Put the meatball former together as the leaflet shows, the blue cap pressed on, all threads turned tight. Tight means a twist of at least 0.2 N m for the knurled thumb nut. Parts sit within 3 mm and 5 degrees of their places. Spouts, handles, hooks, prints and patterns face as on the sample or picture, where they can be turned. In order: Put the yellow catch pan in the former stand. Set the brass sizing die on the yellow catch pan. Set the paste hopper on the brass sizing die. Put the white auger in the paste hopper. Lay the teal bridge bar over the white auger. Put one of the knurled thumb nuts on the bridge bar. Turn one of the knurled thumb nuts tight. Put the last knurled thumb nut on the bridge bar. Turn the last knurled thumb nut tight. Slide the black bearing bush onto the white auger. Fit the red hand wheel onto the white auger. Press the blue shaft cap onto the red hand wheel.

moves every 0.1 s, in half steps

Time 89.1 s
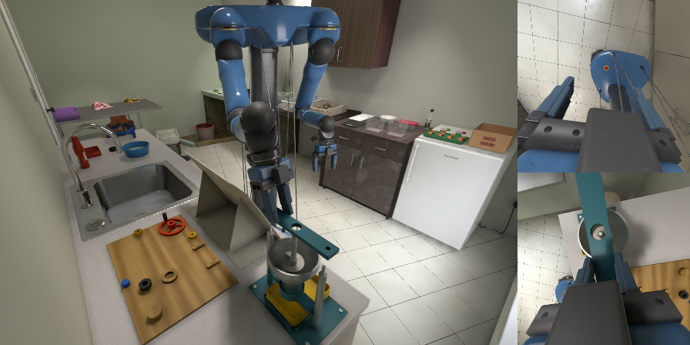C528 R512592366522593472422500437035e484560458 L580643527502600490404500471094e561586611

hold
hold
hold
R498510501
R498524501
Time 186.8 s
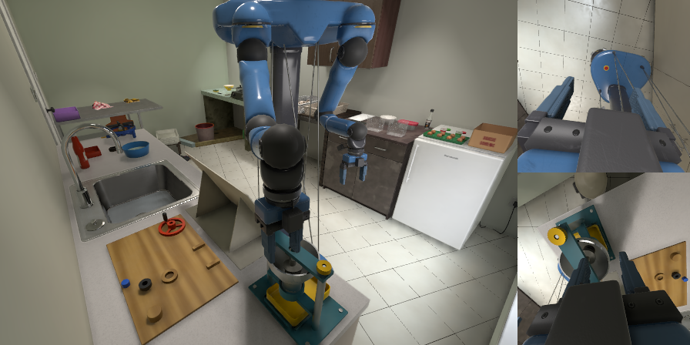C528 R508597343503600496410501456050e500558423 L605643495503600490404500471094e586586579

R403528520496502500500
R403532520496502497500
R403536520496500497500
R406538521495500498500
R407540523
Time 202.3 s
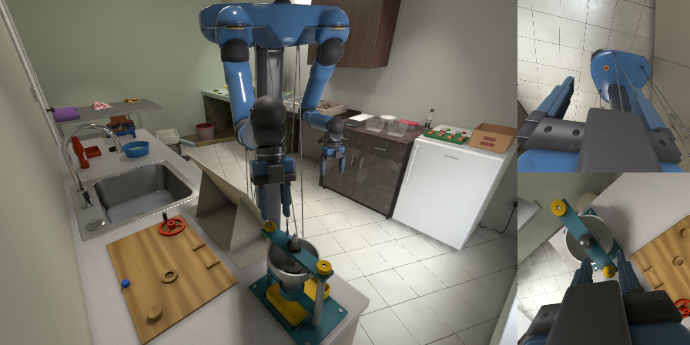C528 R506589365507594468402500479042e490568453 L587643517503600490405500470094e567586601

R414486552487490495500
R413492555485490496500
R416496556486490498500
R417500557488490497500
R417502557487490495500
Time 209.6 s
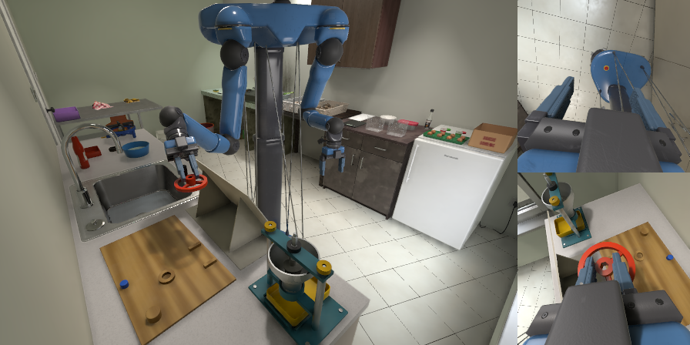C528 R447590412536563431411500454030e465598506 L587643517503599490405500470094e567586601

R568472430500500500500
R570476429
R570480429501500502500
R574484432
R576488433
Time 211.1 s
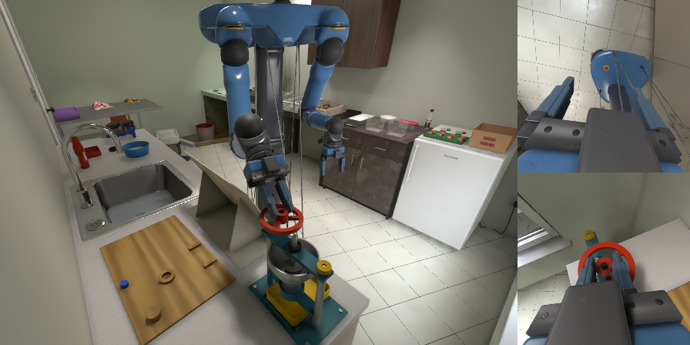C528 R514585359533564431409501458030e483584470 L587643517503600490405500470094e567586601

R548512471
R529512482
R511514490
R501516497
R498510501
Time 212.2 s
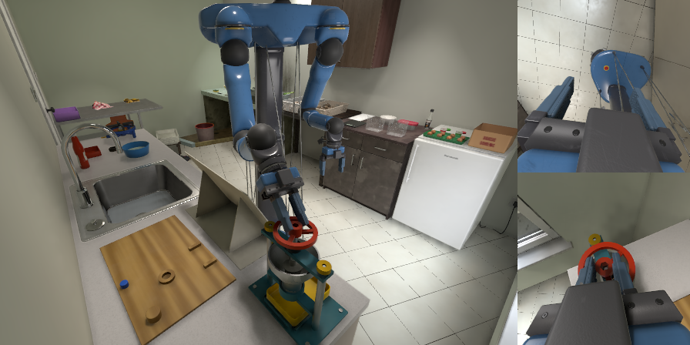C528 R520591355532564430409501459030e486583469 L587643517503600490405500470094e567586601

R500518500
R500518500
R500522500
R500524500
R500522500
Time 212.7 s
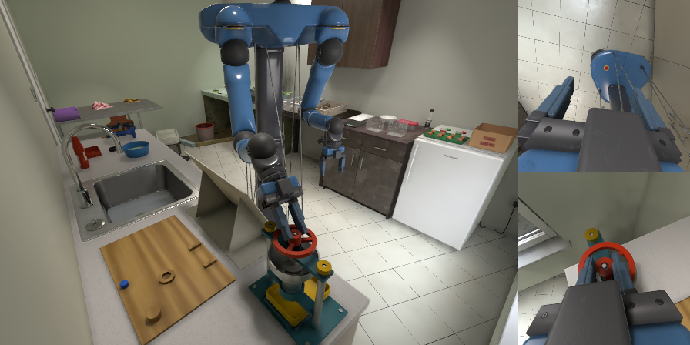C528 R520596355532564430409501459030e486584470 L587643517503599490405500470094e567586601

hold
hold
R498502501500500500513
R500502500
hold
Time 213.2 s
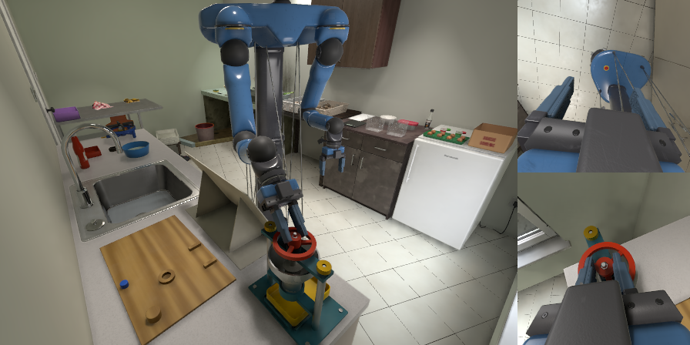C528 R520599355532564430409500459038e486584471 L587643518503599490405500470094e567586601

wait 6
R500498500
hold
hold
hold
R495486509
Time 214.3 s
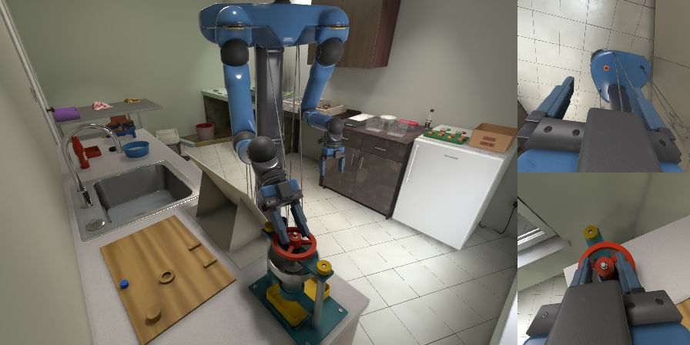C528 R520599355532564430409501459043e486584471 L587643517503600490405500470094e567586601

R492472515
R488468512503500501500
R483466506505502502495
R468460498511506504500
R452460492516508506500
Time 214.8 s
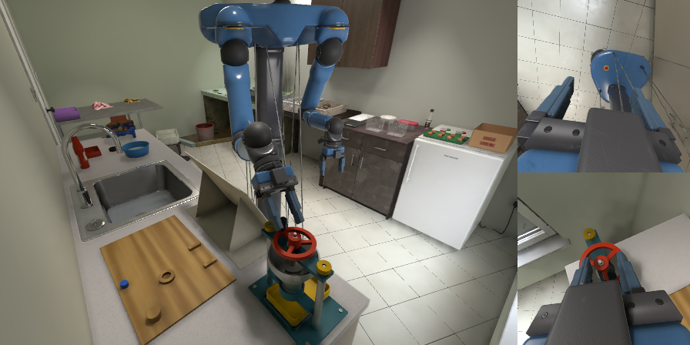C528 R515590357529568432408501461043e485583468 L587643518503599490405500470094e567586601

R428468488520512506500
R407482487523514507500
R397502489521514508500
R395522493518514505500
R398534495515512504500
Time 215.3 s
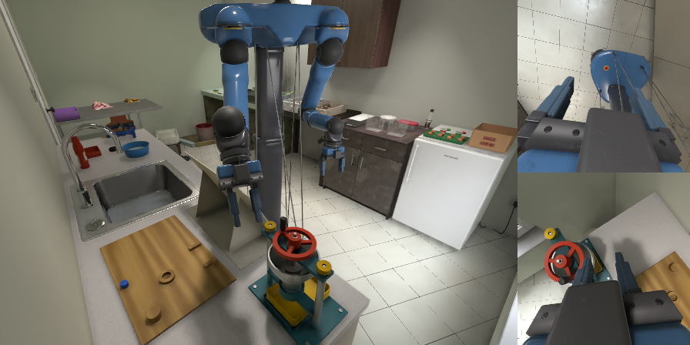C528 R490588354518581444404502473038e478576459 L587643517503600490405500470094e567586601

R401540496512510503500
R402546498510510502500
R403548502510512502500
R404550504508512503500
R407552504505510502500
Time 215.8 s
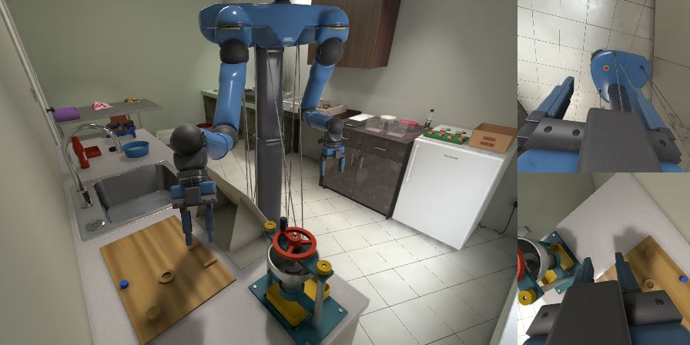C528 R463600354511586451402503483038e467574458 L587643517503599490405500470094e567586601

R409554508504510500500
R408554511504510500500
R409554513504512500500
R409554514502512499500
R410554516500510500500
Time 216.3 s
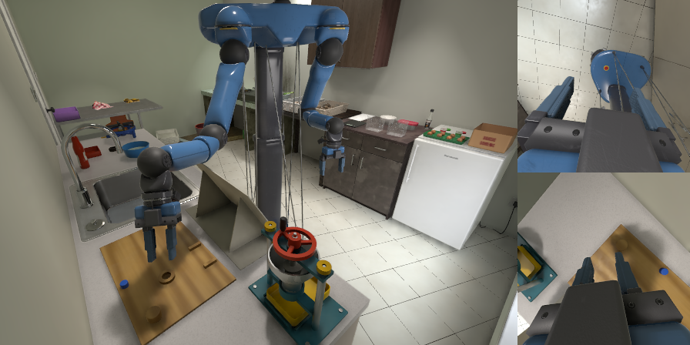C528 R438616357507588453400504493038e457574460 L587643517503599490405500470094e567586601

R409556519500512500500
R411554522500512500500
R413554526500512500500
R416556529498512501500
R420556532496512500500
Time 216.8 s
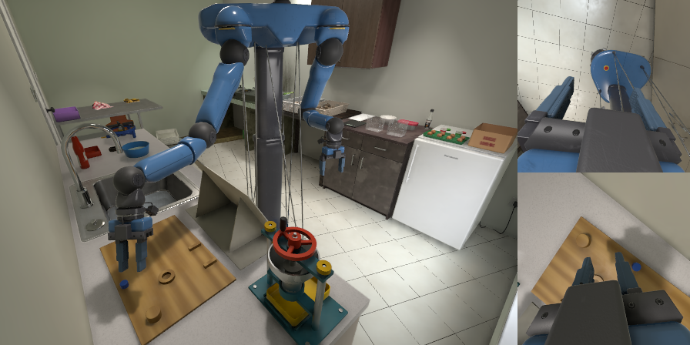C528 R413632363502588453400504504038e447573462 L587643517503599490405500470094e567586601

R431550531496510500500
R442542528498508501500
R461532521498506501500
R477522513496504502500
R490512507
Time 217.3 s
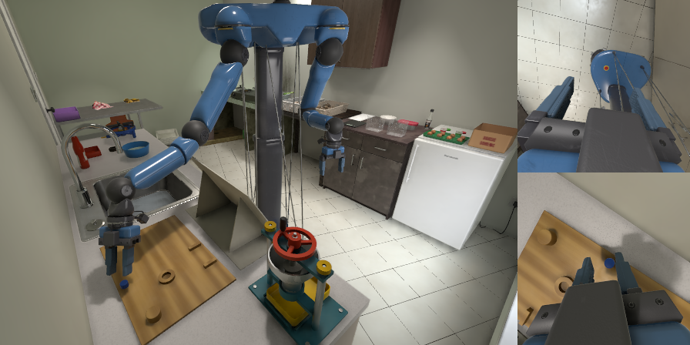C528 R399643369499586450401504510038e441572465 L587642517503599490405500470094e567586601

R496502502500502500500
hold
hold
R500512500496500502500
R500526500495498504500
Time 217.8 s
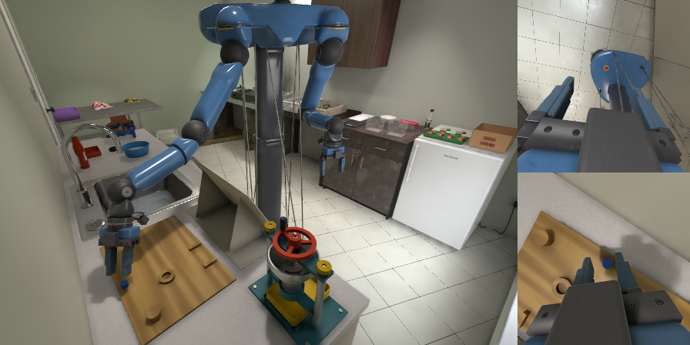C528 R399644369498586449401504511038e441572465 L587643517503599490405500470094e567586601

R500538500494498505500
R500540496489500505500
R499536498491500504500
R499524498494500505500
R500512500
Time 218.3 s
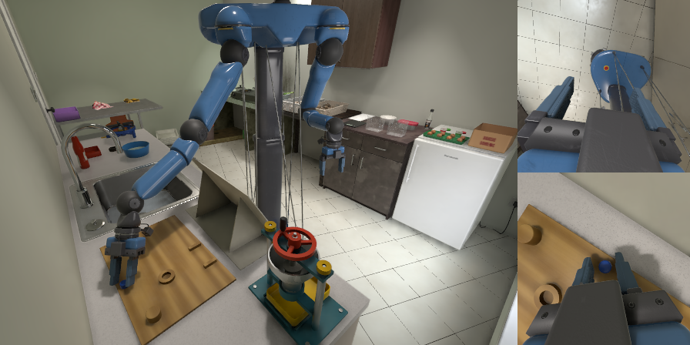C528 R398653369494582443401500510038e440570464 L587643517503599490405500470094e567586601

R501502502498500501500
hold
R500500500500500500462
hold
hold
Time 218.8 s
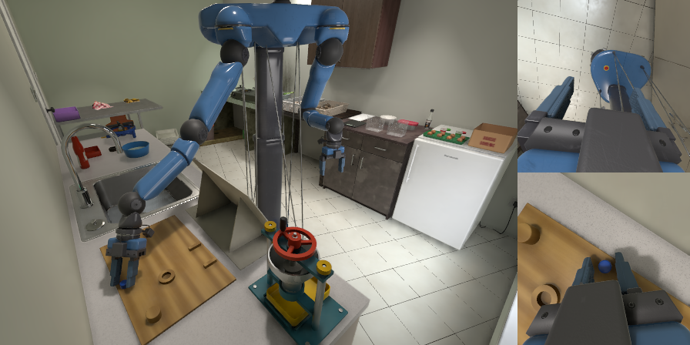C528 R399654369494581442401500510038e440570464 L587643517503599490405500470094e567586601

hold
hold
hold
hold
hold
R500490500504500498500
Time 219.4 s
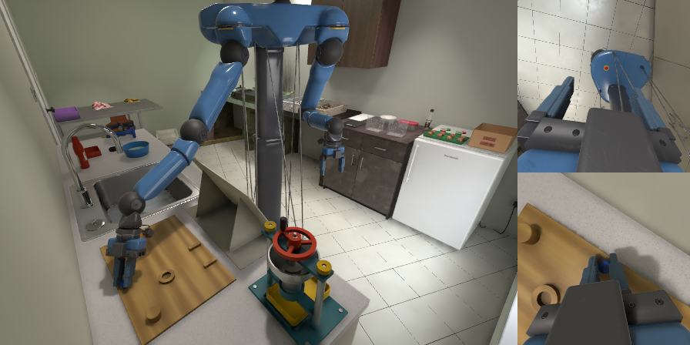C528 R399654369494582443401500510021e440570464 L587643517503599490405500470094e567586601

R504480498505500497500
R515476489504498498500
R526476476502496499500
R540466463502492499500
R553458453502490499500
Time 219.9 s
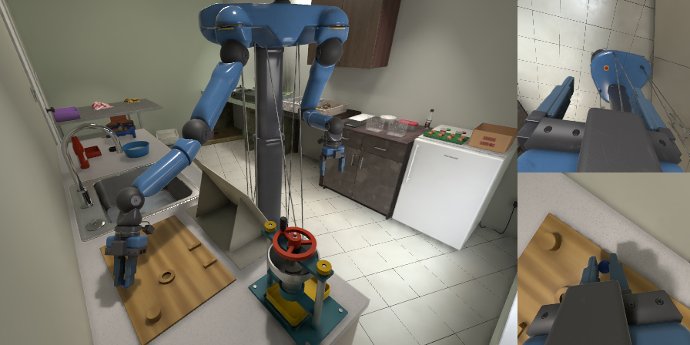C528 R405646363497583445400501506021e443570462 L587642518503599490405500470094e567586601

R564450449500490500500
R569444449500490500500
R574440456500490500500
R575434462498490501500
R576432473497492499500
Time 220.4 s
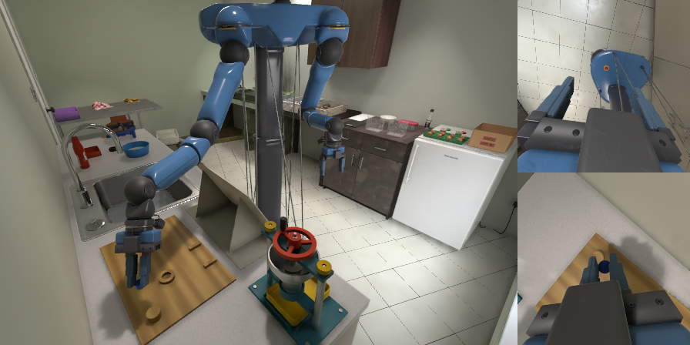C528 R425630350502583444400500497021e451569457 L587643517503600490405500470094e567586601

R575430482497492499500
R579430489497492499500
R580432495500492500500
R581432499498492501500
R584438504497492499500
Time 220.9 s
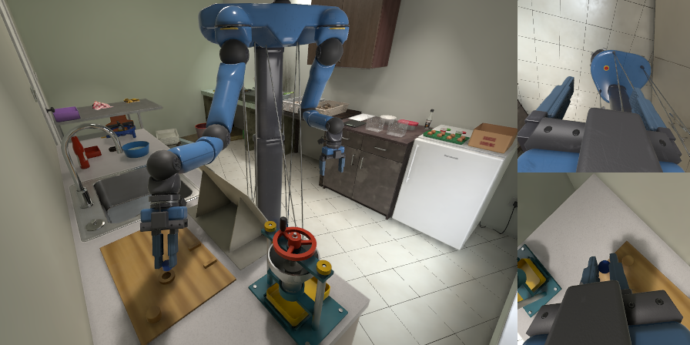C528 R447611349506582443401500490021e461574459 L587643517503600490405500470094e567586601

R588442507499490498500
R590446508500490500500
R593454509500490500500
R597458509500488500500
R599462508500488500500
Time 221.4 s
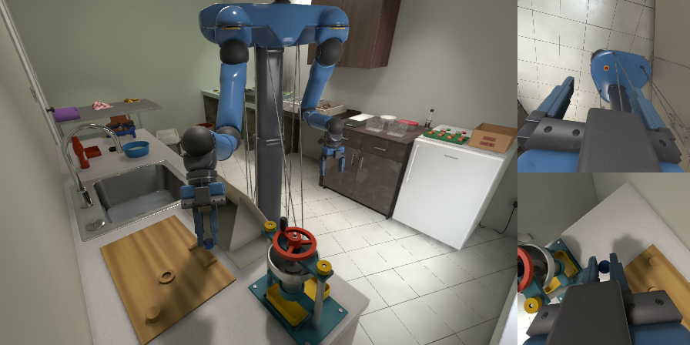C528 R473597351512582444402500480021e471576459 L587643517503600490405500470094e567586601

R601468507499488498500
R602474509499486498500
R602476509500486500500
R604480508500486500500
R603482506500486500500
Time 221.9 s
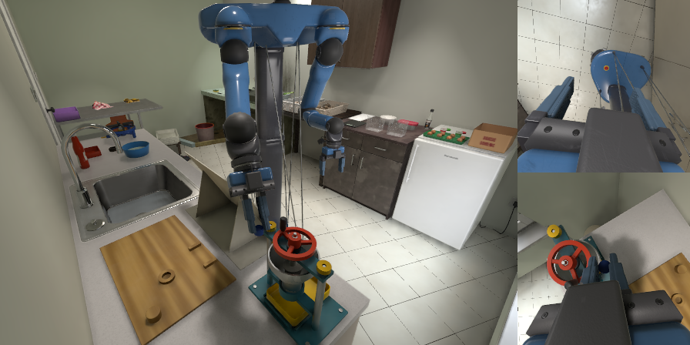C528 R502590353519582445405500468021e482575458 L587643517503599490405500470094e567586601

R595488508500486500500
R583490507500488500500
R562496504500492500500
R541500503500494500500
R519508502
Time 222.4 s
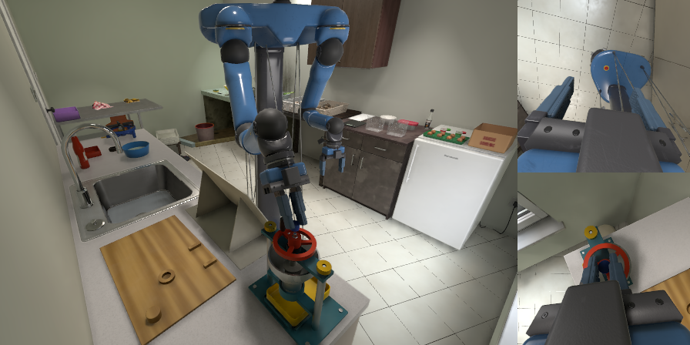C528 R520589355523582447409500460021e490573457 L587643517503600490405500470094e567586601

R505514502
hold
hold
R499500498
hold
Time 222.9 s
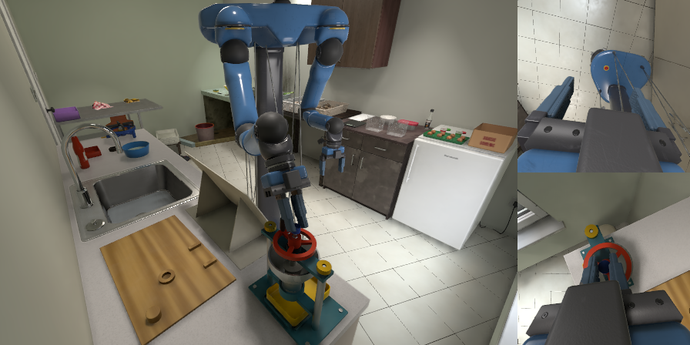C528 R520591355523582447409500460021e490573458 L587643517503599490405500470094e567586601

hold
R498508501
R497516504
R499520503
R500520500
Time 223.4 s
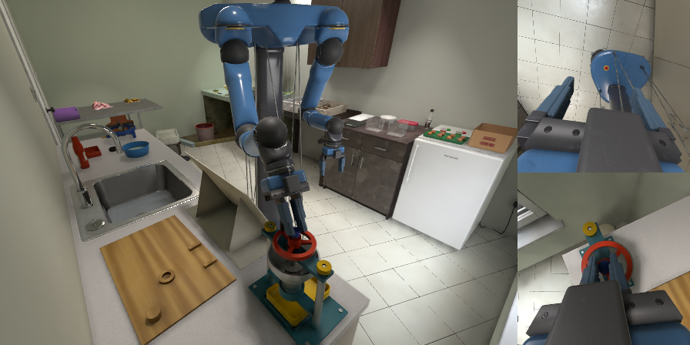C528 R520595355523582447409500460021e490574459 L587643517503599490405500470094e567586601

R500522500
R498526501
R500532500
R500538500
R500536500
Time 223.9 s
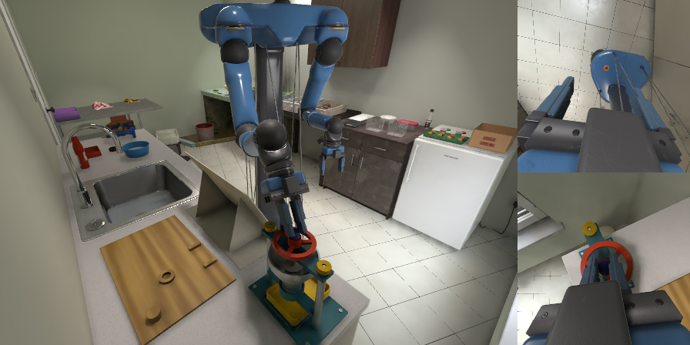C528 R520595355524580445408499460021e490575459 L587642518503599490405499470094e567586601

R500530500
R500520500
R500510500
R500502500
R500496500
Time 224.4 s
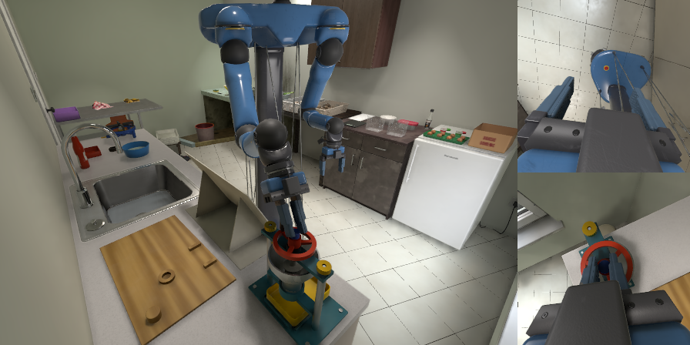C528 R520595355523581447409500460021e490575459 L587643517503600490405500470094e567586601

R500494500
R500492500
hold
hold
hold
hold
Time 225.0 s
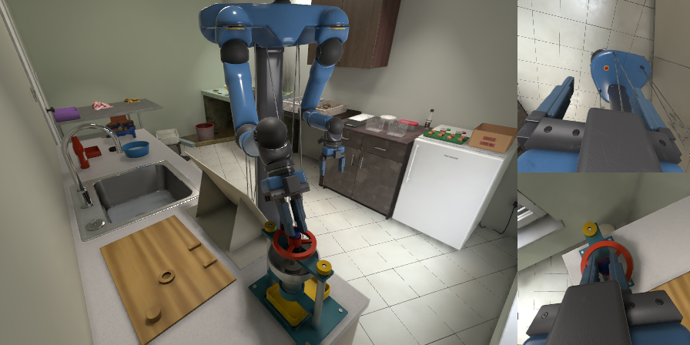C528 R520594355523582447409500460021e490574459 L587642517503599490405500470094e567586601

R500504500
R501508502500500500514
R499506503
hold
hold
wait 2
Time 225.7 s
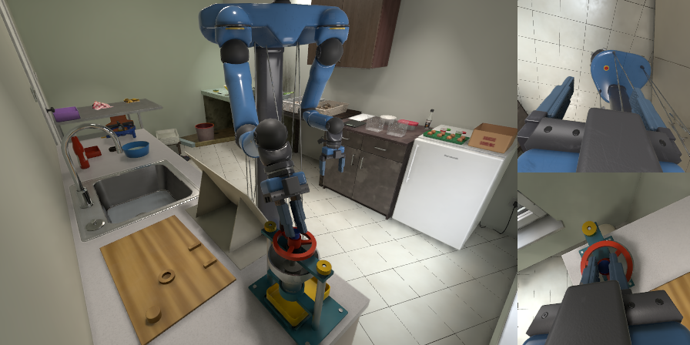C528 R520595355523581447409500460021e490575459 L587643518503599490405500470094e567586601

hold
hold
hold
hold
hold
hold
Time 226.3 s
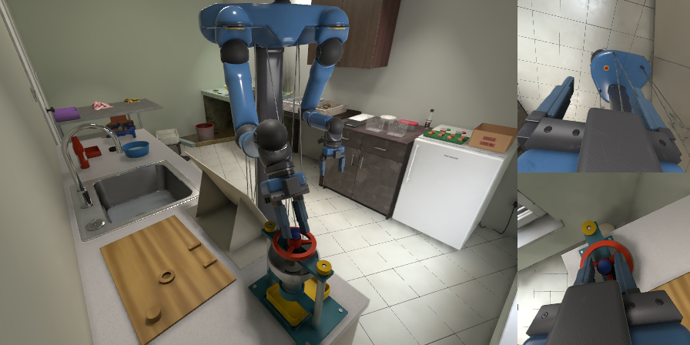C528 R520595355523582447409500460035e490575459 L587643517503599490405500470094e567586601

R498486505
R496470511
R493454514
R493440517500500500535
R496424511
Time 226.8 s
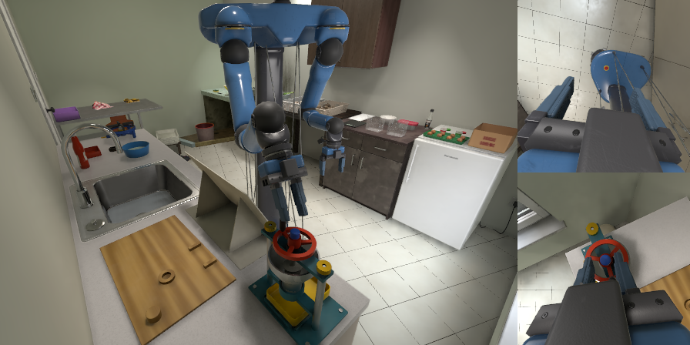C528 R518584358523582447409500460035e490574458 L587643517503600490405500470094e567586601

R500416504
R503424496
R503436492
R503454492
R502470495
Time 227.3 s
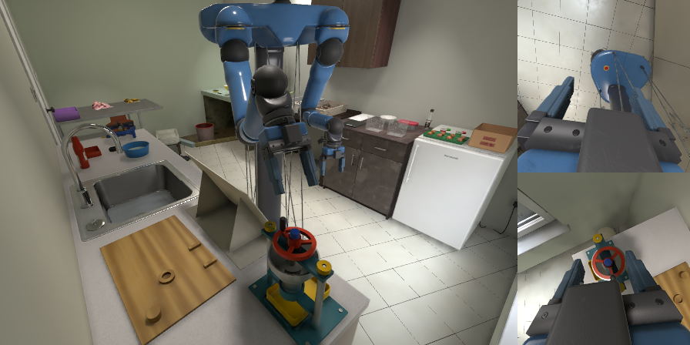C528 R519566357523582447409500460070e491566451 L587643517503600490405500470094e567586601

R501486497
R500494500
hold
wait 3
R500502500
hold
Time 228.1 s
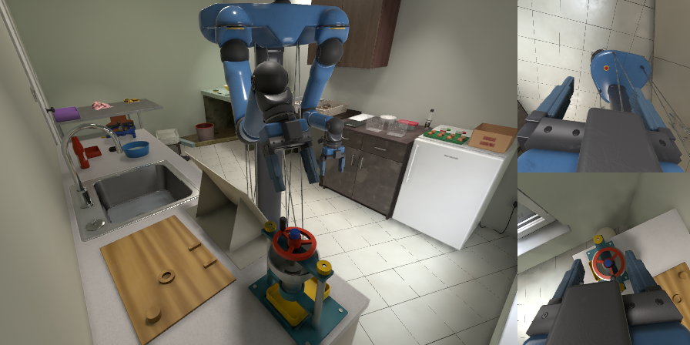C528 R519565357523582447409500460070e491565450 L587643517503600490405500470094e567586601

hold
hold
hold
hold
hold
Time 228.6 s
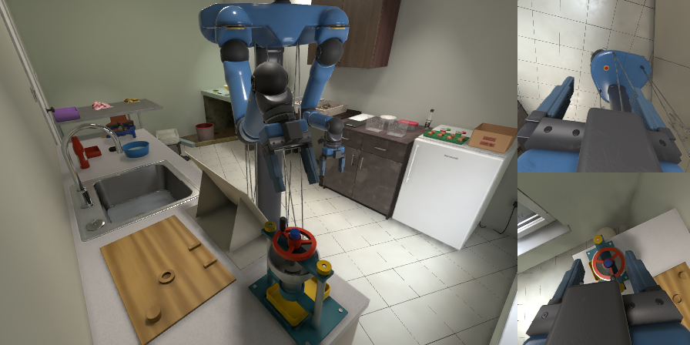C528 R519565357523582447409500460070e491565450 L587643517503599490405500470094e567586601

hold
hold
hold
hold
hold
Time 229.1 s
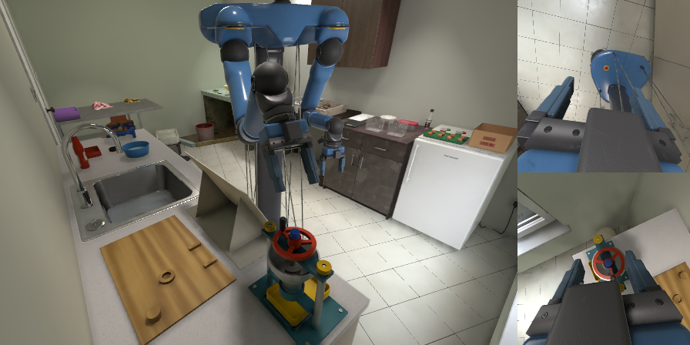C528 R519565357523582447409500460070e491565450 L587643517503600490405500470094e567586601

done
